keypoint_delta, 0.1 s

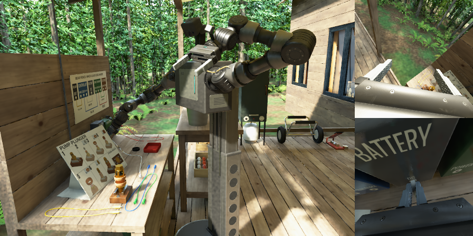R -542 542 1765, -65 76 5, 9 1 100, 11. L 32 33 907, -72 50 -48, -61 -15 78, 110. Base. Camera 1471, -1 23 97, 100 3 0

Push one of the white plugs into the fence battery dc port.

R501499500501500510499500488 L501500500 B500500500
